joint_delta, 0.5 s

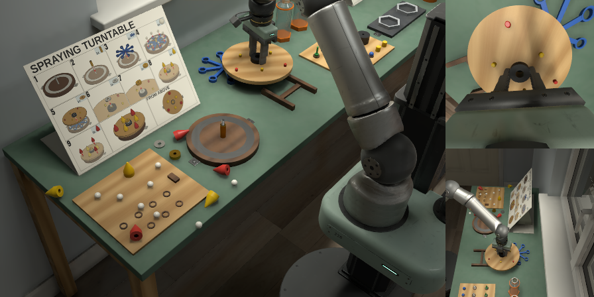R joints 100 41 -20 81 16 60 -110, -185 -557 70, 1 -1 -100, -23 -97 1, 40. Torso joints 356. Camera 882 282 978, -53 -49 -69, -68 73 1

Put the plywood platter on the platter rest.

R489369472748478385487490
